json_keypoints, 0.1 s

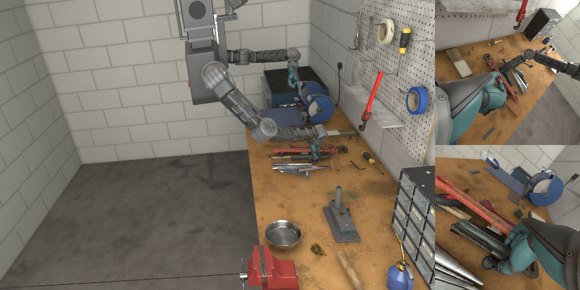R 555 -143 28, 2 -2 -100, 23 97 -1, 42, tips 15 18 124, 21 75 126, 4 76 125, -12 76 122. L 467 134 360, -79 -34 -51, -60 54 59, 0, tips 25 -84 87, 27 -143 97, 5 -40 64, -10 -37 59. Camera -38 -1742 1061, 3 88 -48, 99 -9 -11
{"right": {"points": [552.2, -140.9, 147.5, 547.7, -173.1, 27.9, 561.6, -113.0, 27.1], "thumb": [15.4, 18.5, 124.2], "index": [21.2, 74.7, 125.6], "middle": [3.9, 75.6, 124.8], "ring": [-12.3, 75.7, 121.9]}, "left": {"points": [561.9, 173.8, 420.7, 460.6, 138.9, 365.7, 472.7, 128.2, 353.9], "thumb": [24.8, -83.9, 86.7], "index": [26.7, -143.2, 97.2], "middle": [5.3, -40.3, 63.8], "ring": [-9.8, -37.4, 58.9]}}

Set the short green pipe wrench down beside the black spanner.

{"right": {"points": [552.1, -138.7, 152.9, 547.3, -171.6, 33.4, 561.5, -110.0, 32.6], "thumb": [15.3, 18.8, 124.2], "index": [21.2, 74.9, 125.6], "middle": [3.9, 79.9, 125.4], "ring": [-12.2, 76.0, 121.8]}, "left": {"points": [561.9, 174.1, 420.9, 460.6, 139.3, 365.9, 472.7, 128.5, 354.1], "thumb": [25.1, -84.2, 86.5], "index": [27.1, -143.1, 97.5], "middle": [5.3, -39.9, 63.7], "ring": [-10.3, -37.2, 59.4]}}
